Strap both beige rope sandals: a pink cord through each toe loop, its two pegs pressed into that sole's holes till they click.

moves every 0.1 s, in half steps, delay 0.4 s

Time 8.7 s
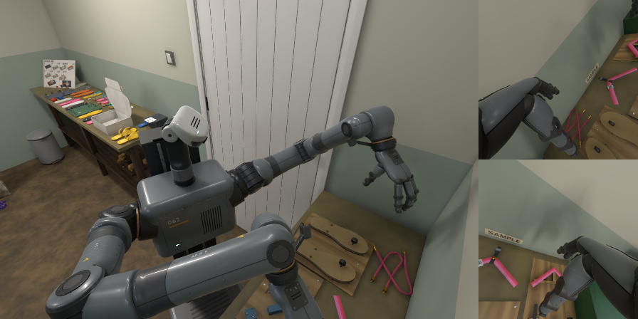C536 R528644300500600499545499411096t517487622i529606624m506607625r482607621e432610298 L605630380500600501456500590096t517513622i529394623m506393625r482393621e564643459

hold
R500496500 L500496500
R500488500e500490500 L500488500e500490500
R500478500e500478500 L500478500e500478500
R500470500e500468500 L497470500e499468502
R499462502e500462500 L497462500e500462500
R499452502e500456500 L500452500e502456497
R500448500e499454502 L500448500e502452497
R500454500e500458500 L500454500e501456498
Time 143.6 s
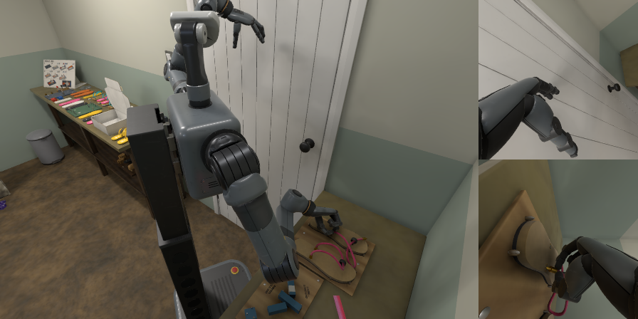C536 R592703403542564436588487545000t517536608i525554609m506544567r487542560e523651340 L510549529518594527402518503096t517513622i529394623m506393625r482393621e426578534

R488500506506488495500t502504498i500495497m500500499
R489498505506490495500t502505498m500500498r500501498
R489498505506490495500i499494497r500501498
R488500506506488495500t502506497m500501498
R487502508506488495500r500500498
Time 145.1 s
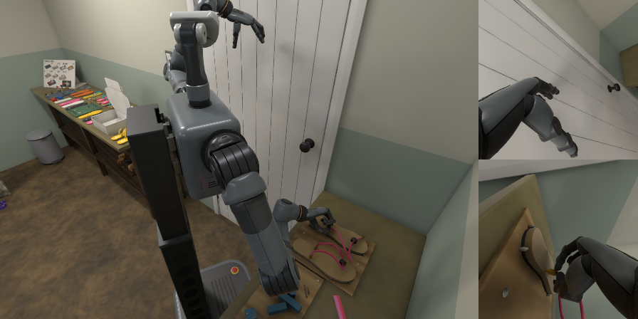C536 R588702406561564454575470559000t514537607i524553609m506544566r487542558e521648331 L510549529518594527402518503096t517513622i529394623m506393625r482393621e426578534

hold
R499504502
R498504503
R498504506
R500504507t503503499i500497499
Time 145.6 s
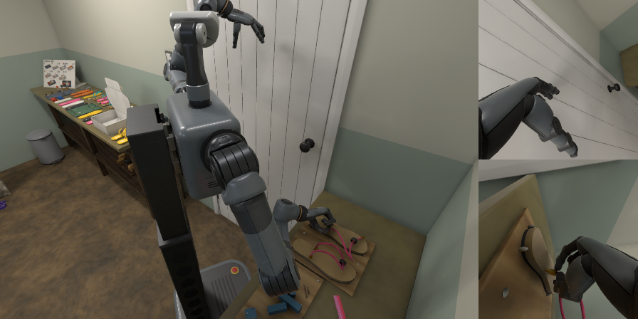C536 R587702406561564454575470559000t514537607i524553609m506545567r487541559e521648331 L510549529518594527402518503096t517513622i529394623m506393625r482393621e426578534

R501504506t503503499m500500499r500500499
R499504504t503504499i500496498m500500498r500501499
Rm500500497r500501498
Ri500496498r500501498
Rm500500498
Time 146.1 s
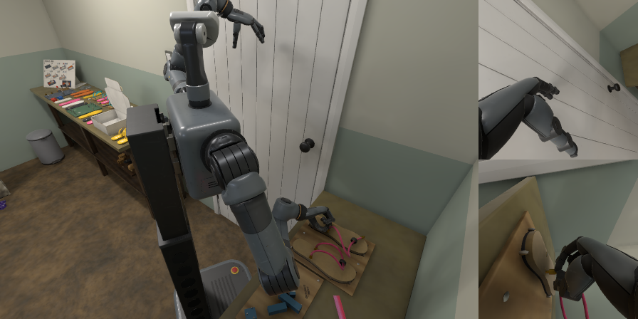C536 R587702407561564454575470559000t515540606i524549608m506545567r487542559e521648332 L510549529518594527402518503096t517513622i529394623m506393625r482393621e426578534

hold
hold
hold
R501500498
R501498498t502501499i500500499m500500502r500499502
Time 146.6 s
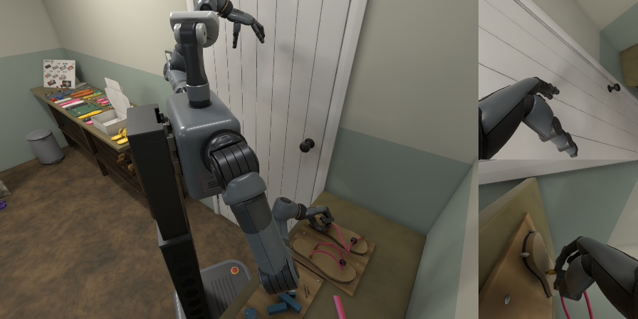C536 R587702408561564454575470559000t516541606i524549608m506545564r486543557e521648332 L510549529518594527402518503096t517513622i529394623m506393625r482393621e426578534

Rt502495501i501507501m500499507r500498506
R503500500t501491501i501511501r500499506
R505500496i501510501m500500506r500499506
R506498495m500500506r500499505
R506500495
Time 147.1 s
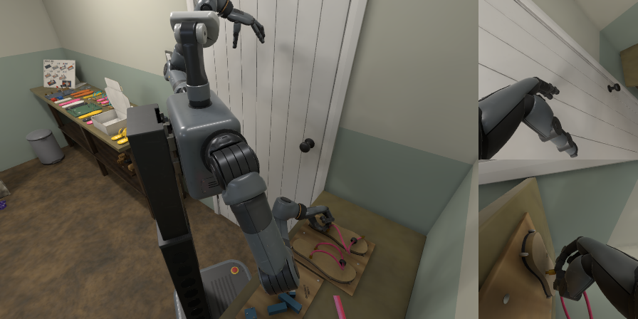C536 R587701407561564454575471559000t517539607i524553608m506544568r487541560e521648332 L510549529518594527402518503096t517513622i529394623m506393625r482393621e426578534

R506500495
R505500496
hold
hold
hold
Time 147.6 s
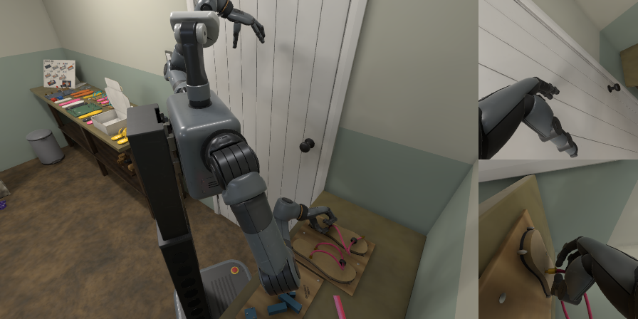C536 R588701406561564454575471559004t517532607i525561609m506543575r487540566e522648331 L510549529518594527402518503096t517513622i529394623m506393625r482393621e426578534

Rt500506500i499495500
R500498500
hold
Rt500503500i499495500
hold
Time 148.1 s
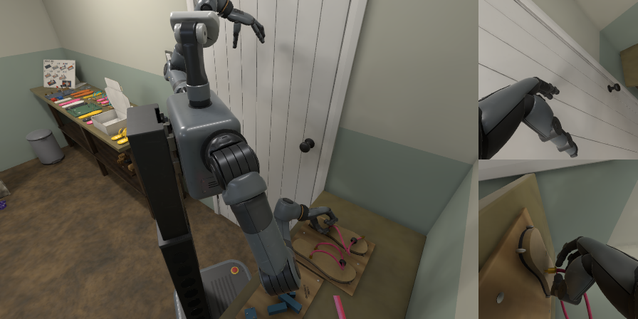C536 R589701406561564454575471559003t517532607i525560609m506543575r487540567e522648331 L510549529518594527402518503096t517513622i529394623m506393625r482393621e426578534

Rt500503500i499495500
Rt501500499i500498499
Rt501503498i500496497m500500499r500500499
Rt502506497i500493496m500500497r500500497
Rt502508497i500492496
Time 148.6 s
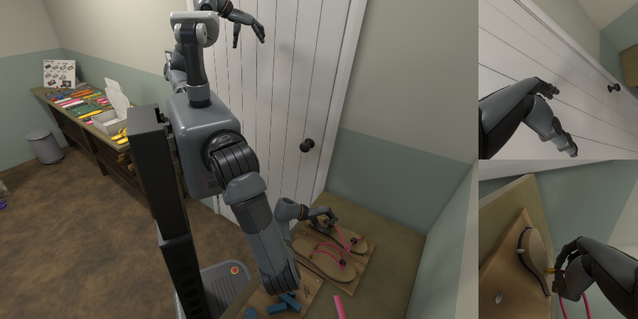C536 R589701406561564454575471559000t516536608i525555610m506543575r487540567e522648331 L510549529518594527402518503096t517513622i529394623m506393625r482393621e426578534

Rm500500497r500500497
Rt501506498i499495497m500500497r500500497
Rt501504498i500496498m500500497r500500497
Rm500500497r500500497
Rm500500497r500501498
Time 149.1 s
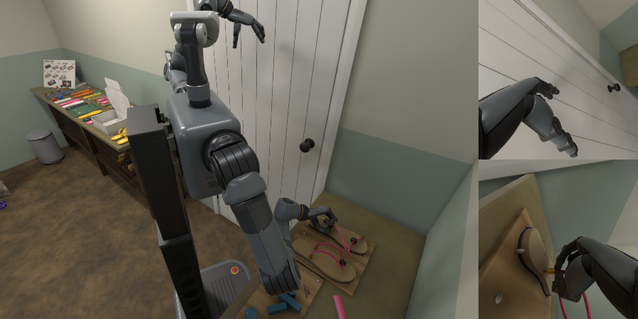C536 R589701406561564454575471559000t517536608i525554609m506544572r487540564e522648331 L510549529518594527402518503096t517513622i529394623m506393625r482393621e426578534

hold
Rr500501500
hold
hold
hold
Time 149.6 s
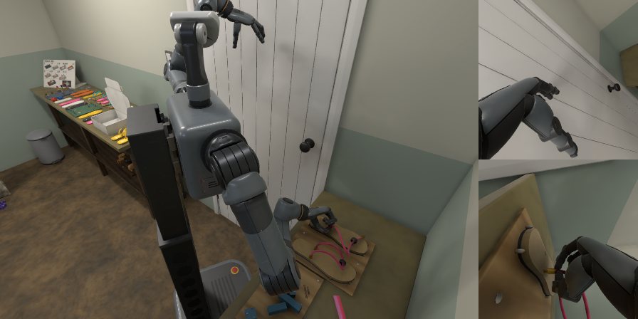C536 R589701406561564454575471559000t517536608i525554610m506544568r487541560e522648331 L510549529518594527402518503096t517513622i529394623m506393625r482393621e426578534

R500506500
R500510500
R500514500t501505498m500501499r500501499
R498518499i500495497
R500522497
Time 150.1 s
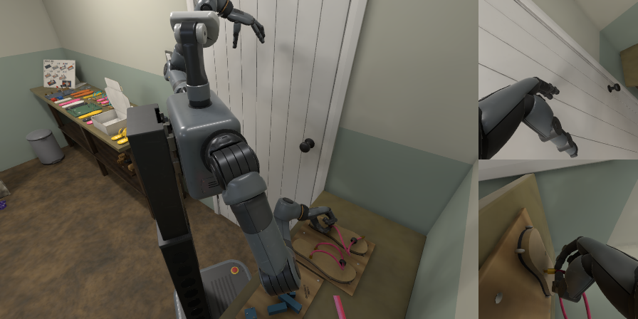C536 R589701406561564454575470559000t517536608i525554609m506544567r487541560e522648331 L510549529518594527402518503096t517513622i529394623m506393625r482393621e426578534

R501524496
R499526494t504505499i500493498
R499524494t504505498i499493497
R503518492t504507498i499492496
Rt503508497i499491495m500500499r500500499
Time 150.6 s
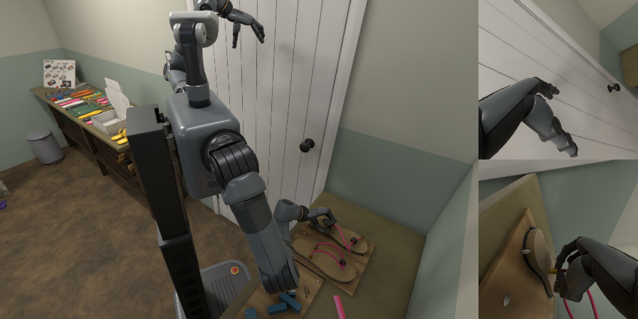C536 R589704407562564454575470559000t514538607i525555609m506545566r487542559e522648332 L509549529518594527402518503096t517513622i529394623m506393625r482393621e426578534

R500508497
hold
Ri499490495m500500498r500501498
hold
hold
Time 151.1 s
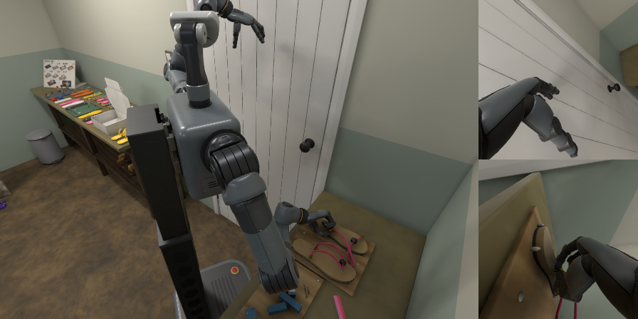C536 R589706406561564454575470559000t515537607i525555610m506545566r487542558e521649332 L510549529518594527402518503096t517513622i529394623m506393625r482393621e426578534

hold
R498504499
R497502500
R496502502
R495502504
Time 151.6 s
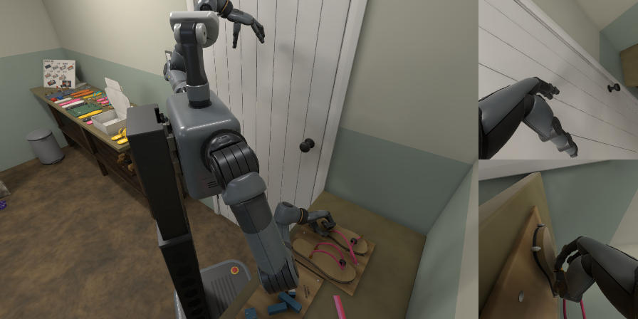C536 R589706406561564454575470559000t515537607i525555610m506545564r486543557e521649332 L510549529518594527402518503096t517513622i529394623m506393625r482393621e426578534

R492502504
R492502504
hold
hold
hold
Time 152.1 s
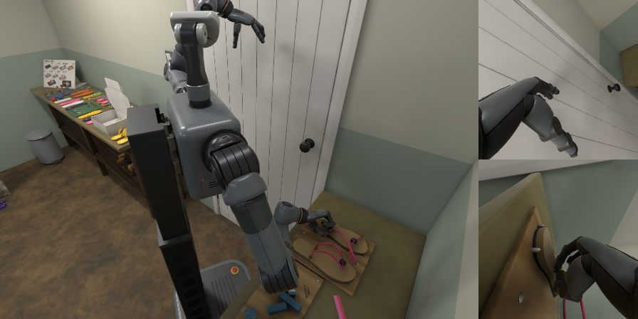C536 R588706406561564454575470559000t514537608i525555610m506545564r486543557e521649333 L510549529518594527402518503096t517513622i529394623m506393625r482393621e426578534

hold
hold
R495502504
R494502505
R494500505
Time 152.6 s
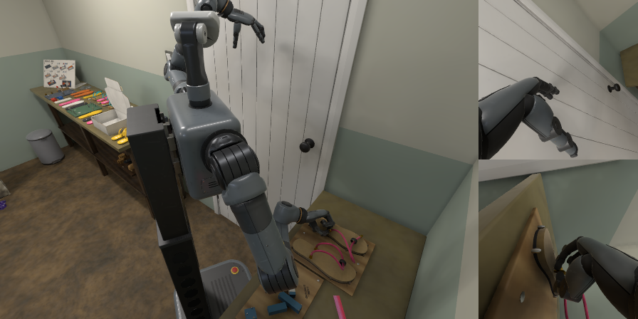C536 R588706407561564454575470559000t514537608i525555611m506545564r486543557e521649333 L510549529518594527402518503096t517513622i529394623m506393625r482393621e426578534

R495500504
R495502504
Rt502503499i500495497
hold
Rt502504498i500494496
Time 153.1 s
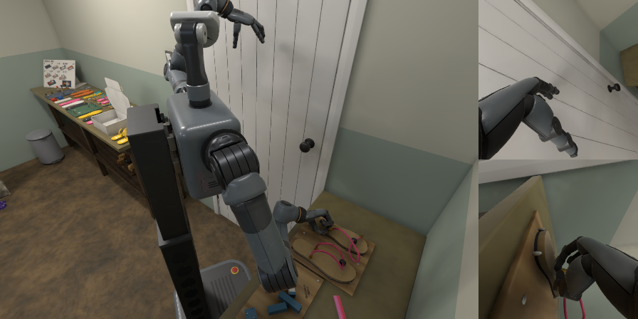C536 R587706408561564454575471559000t516539607i524553609m506545564r486543557e521649334 L510549529518594527402518503096t517513622i529394623m506393625r482393621e426578534

hold
Rt502505498i499493496
hold
hold
hold
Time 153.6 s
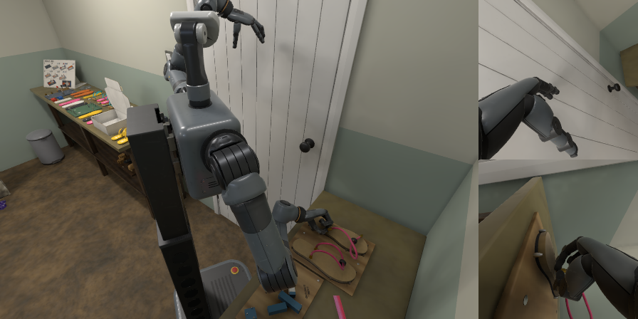C536 R587706408561564454575470559000t516539607i524553610m506545564r486543557e521650334 L510549529518594527402518503096t517513622i529394623m506393625r482393621e426578534

Ri499493495
hold
Ri500494496
Rt501502499i500497498
R498500499t500499500i500501500
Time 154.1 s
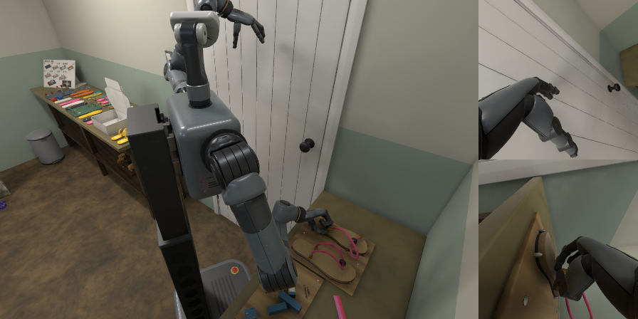C536 R587706408561564454575470559000t516540607i524553610m506545564r486543557e521650334 L510549529518594527402518503096t517513622i529394623m506393625r482393621e426578534

hold
Rt500498500i500502500
Rt500497500i500502500
Rt500496500i500504500
Rt501491500i501511499m500499505r500498504
Rt501493500m500499507r500499505
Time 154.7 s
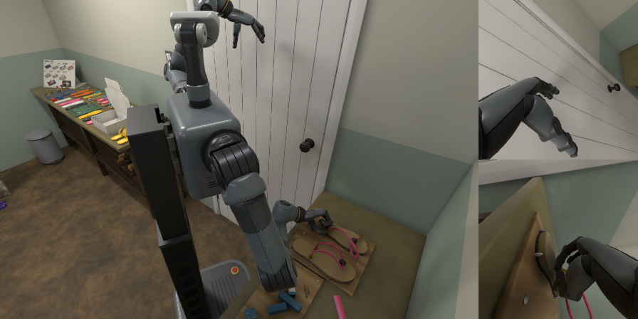C536 R587706408561564454575471559000t515538607i525554610m506545564r486543557e521650334 L510549529518594527402518503096t517513622i529394623m506393625r482393621e426578534

Ri501506499m500499509r500499505
Rt501498500i500501500m500500506r500499506
R500498500m500500504
R500496500502502504500r500499504
R500492500505504511500
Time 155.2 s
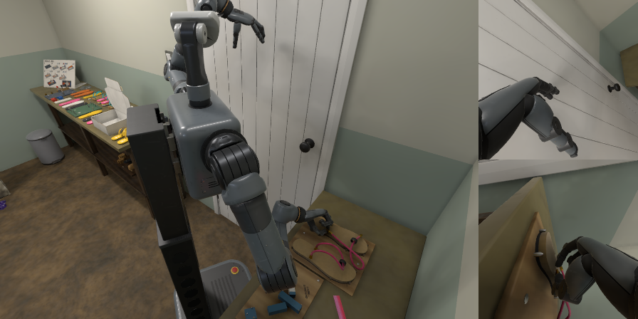C536 R587706408561564454575471559008t516530607i526565609m506543570r487542561e521650334 L510549529518594527402518503096t517513622i529394623m506393625r482393621e426578534

R500488500510504517500
R504484498516504526500
R505482496523504533500
R506480495531502539500
R509484491536502542500e504470456
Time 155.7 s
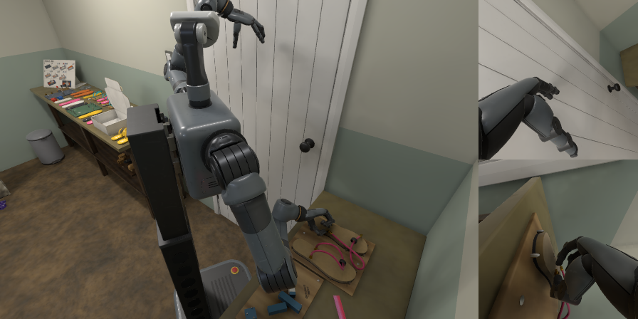C536 R587705408555570455579474556008t517529607i526564609m506543574r487540566e520649333 L510549529518594527402518503096t517513622i529394623m506393625r482393621e426578534

R507488493527500531500
hold
hold
hold
R505504489510516510500
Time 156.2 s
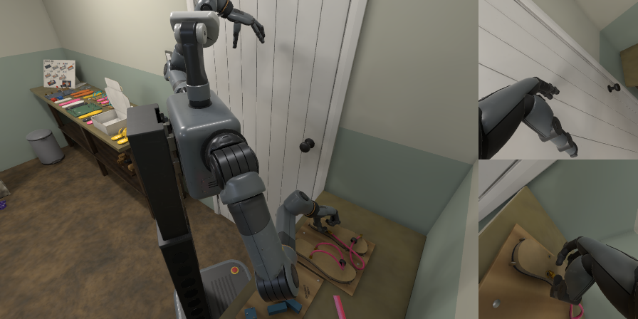C536 R587701407528593475586487550008t517529607i526564609m506543574r487540566e520643324 L510549529518594527402518503096t517513622i529394623m506393625r482393621e426578534

R509510477521530519500t501502500i500497499m500500499r500500499
R508512474521532519500t500501500i500499500m500500501r500500501
R509514477520528517500t500502500i500498500m500501500r500499500
R508518481518526513500t500504499i500497499m500500498r500500498
R506518487515522510500t500499500i500499500m500501500r500501500
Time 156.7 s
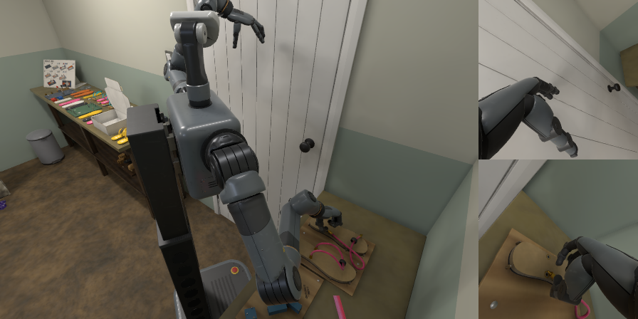C536 R588702406519596481590491542008t517529607i526564609m506543574r487540566e519644323 L510549529518594527402518503096t517513622i529394623m506393625r482393621e426578534

R503510495508512506500t500499500i500501500m500500501r500500501
R502502497t500498501i500502501
hold
hold
R500500500500500500500
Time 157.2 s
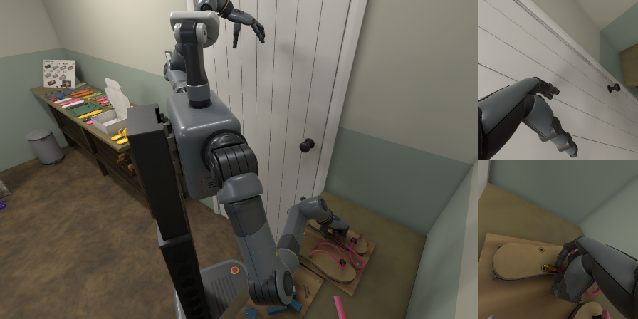C536 R589706401503600495598498518005t517531607i525561608m506544573r487541566e515646324 L510549529518594527402518503096t517513622i529394623m506393625r482393621e426578534

R502504501500504500500
R503506500500506500500
R503506500
R503508500500502500500
R500510500
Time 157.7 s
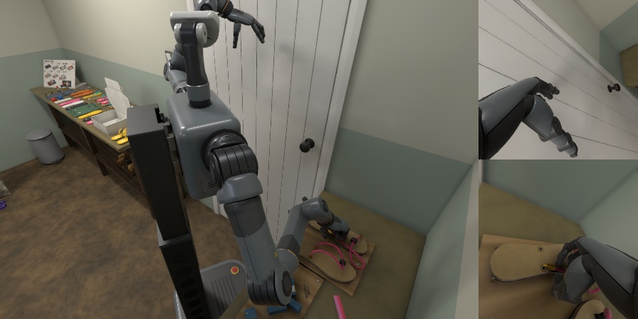C536 R589707401502600495599498517007t517530608i525562609m506544575r487540567e515646324 L510549529518594527402518503096t517513622i529394623m506393625r482393621e426578534

R500508500
R500498500
R498498499i500501501
hold
hold
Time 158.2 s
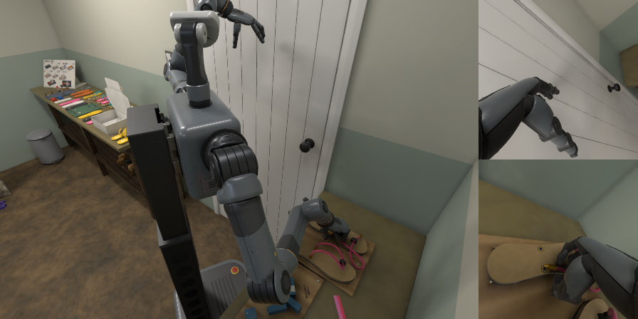C536 R590708401503600496599498515006t517530608i525562608m506544575r487540567e514647325 L510549529518594527402518503096t517513622i529394623m506393625r482393621e426578534

R500500500
hold
Rt500504500i500496500
Rt500505500i500495500
hold
Rt500503500i500495500
Rt500502500i500495500
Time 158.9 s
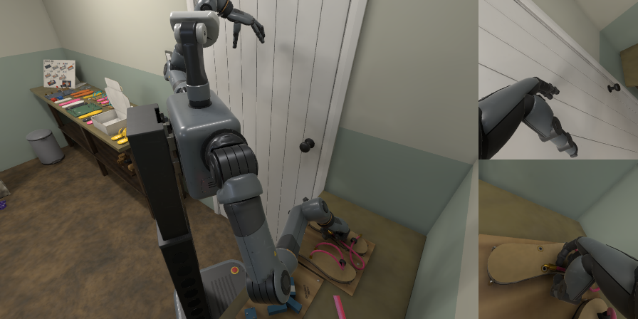C536 R590708401502600495599498515007t517530608i525563609m506544575r487540567e514647325 L510549529518594527402518503096t517513622i529394623m506393625r482393621e426578534

Rt500502500i500495500
Rt500503500i500495500
Rt500505499i500494499
R500502500t500501499i500498499
Rt501505497i500495497m500500499r500500499
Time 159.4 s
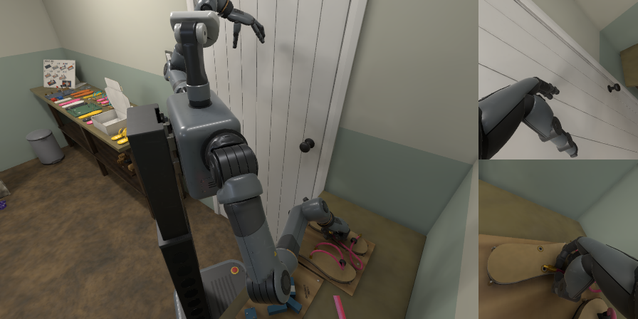C536 R590708401502600495599498515000t517535608i525556609m506544575r487540567e514647325 L510549529518594527402518503096t517513622i529394623m506393625r482393621e426578534

Rt501508496i500493496m500500497r500500497
Rt501509496i499492495
R500502500m500500497r500500497
Rm500500497r500500497
Rm500500497r500500497
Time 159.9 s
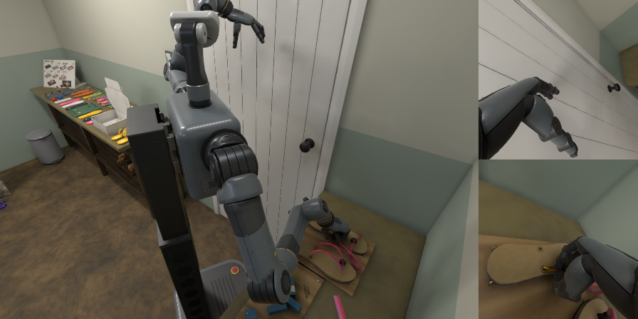C536 R590708401502600495599498515000t517535608i525554609m506544574r487540567e514647325 L510549529518594527402518503096t517513622i529394623m506393625r482393621e426578534

Rm500500497r500500497
Rm500500497r500500497
Rm500500497
Rm500500497r500501497
R500502500m500500497
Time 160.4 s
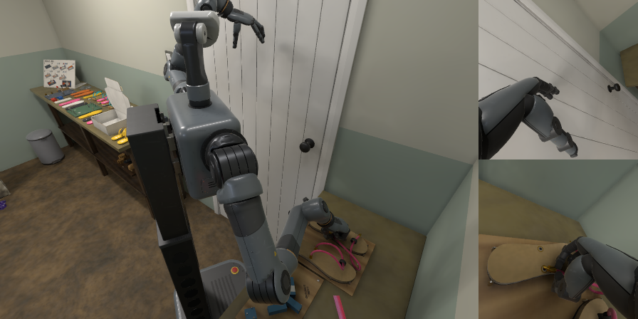C536 R590708401502600495599498515000t518536608i524553609m506544569r487540562e514647325 L510549529518594527402518503096t517513622i529394623m506393625r482393621e426578534

hold
Rm500501498r500501499
hold
R500498500494498498500r500501499
R502486501477492494500r500501499
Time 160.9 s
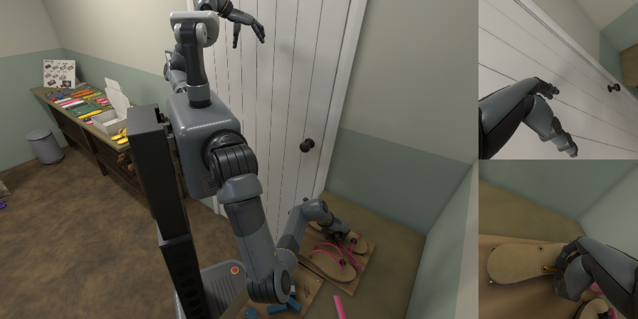C536 R590708401502600495599498515000t518536608i524553609m506544565r487541558e514647325 L510549529518594527402518503096t517513622i529394623m506393625r482393621e426578534

R504476505462486491500
R504476508454482485500r500501500
R506482509451480480500
R505488511448482476500
R503490510448482473500e534504536
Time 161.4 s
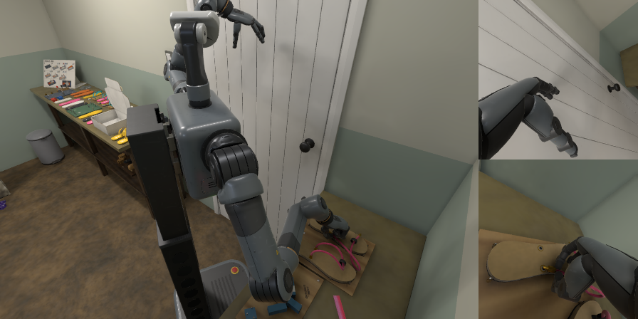C536 R590706401507598480598497521000t518536608i524553609m506545563r486542556e518647327 L510549529518594527402518503096t517513622i529394623m506393625r482393621e426578534

R501494508450482470500e531502532
R501498506461486472500
R500500503477492484500
hold
hold
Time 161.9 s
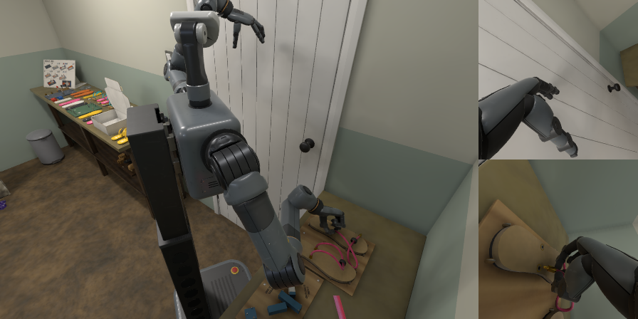C536 R593701402535573441591489541000t518536608i524553609m506545563r486543556e527648336 L510549529518594527402518503096t517513622i529394623m506393625r482393621e426578534

hold
hold
hold
hold
hold
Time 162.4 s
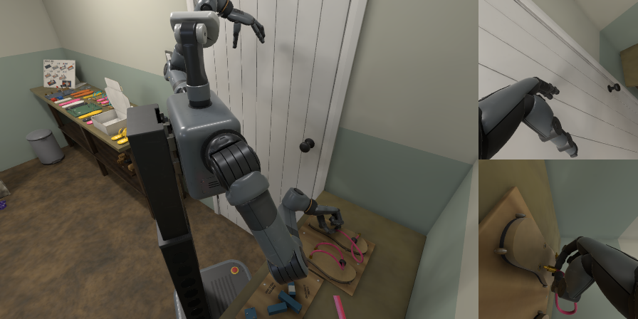C536 R593701402542564436588487545000t518536608i524553609m506545563r486543556e528649339 L510549529518594527402518503096t517513622i529394623m506393625r482393621e426578534

hold
hold
hold
hold
hold
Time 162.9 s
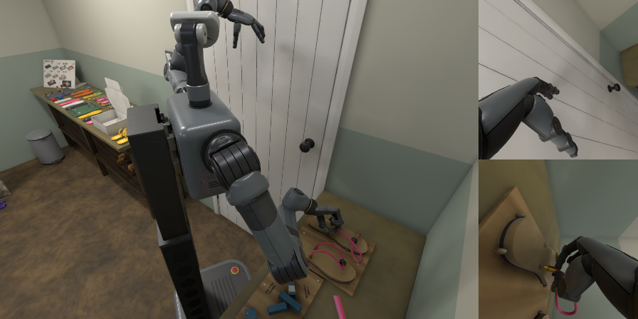C536 R593701402542564436588487545000t518536608i524553609m506545563r486543556e528649339 L510549529518594527402518503096t517513622i529394623m506393625r482393621e426578534

hold
hold
hold
hold
hold
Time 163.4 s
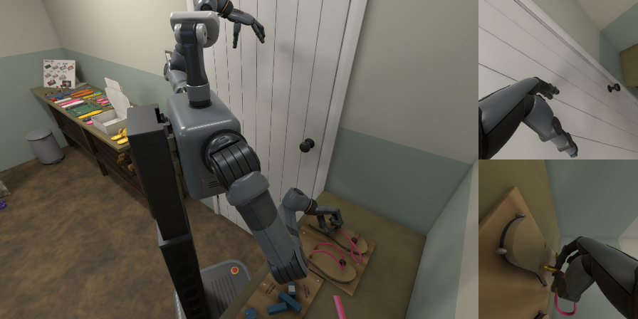C536 R593701402542564436588487545000t518536608i524553609m506545563r486543556e528649339 L510549529518594527402518503096t517513622i529394623m506393625r482393621e426578534

hold
R498502499
R496504499
R494506501t501507497i500493497
R493506503t500505498i499495498
R495506504t500504498i500496498m500500501r500499501
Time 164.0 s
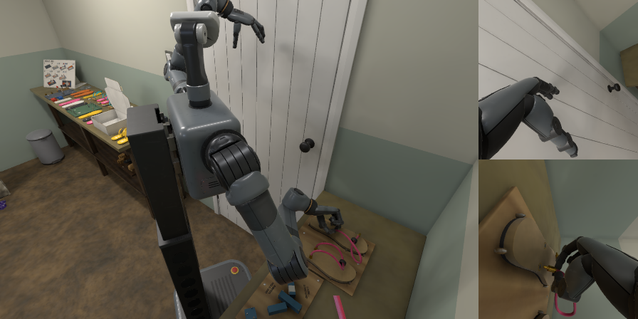C536 R593701402542564436588487545000t518536608i524553609m506545563r486543556e528649338 L510549529518594527402518503096t517513622i529394623m506393625r482393621e426578534

R496504502m500499502r500499502
R499502502
Rm500499502
Rt501505498i500495497m500500501
Rt501506498m500501500
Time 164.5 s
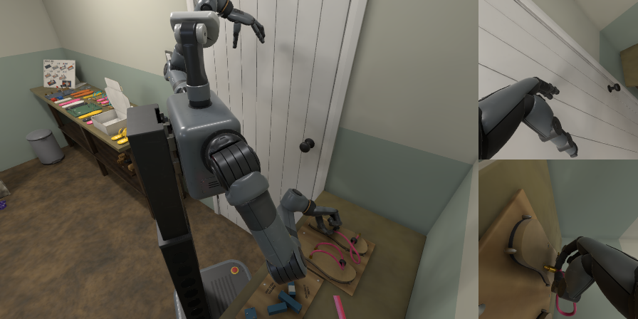C536 R592703403542564436588487545000t517535608i524553610m506545564r486542557e527649339 L510549529518594527402518503096t517513622i529394623m506393625r482393621e426578534

Rt501507497i499494496m500501499r500500499
Rm500501498r500501499
Rt501507497i499493496r500501498
R496500502502496497500t501508497
R494498505505492493500m500500499
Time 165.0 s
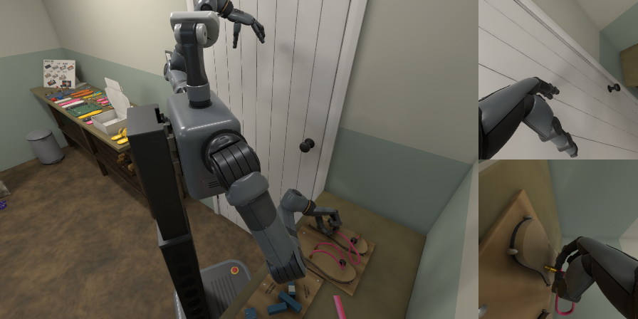C536 R592703403542564436588487545000t517536608i524553609m506545565r487542558e527649339 L510549529518594527402518503096t517513622i529394623m506393625r482393621e426578534

R491498506505490493500
R490498508505490493500
R490500508505490493500
R491500506506490495500
R491500506506490495500
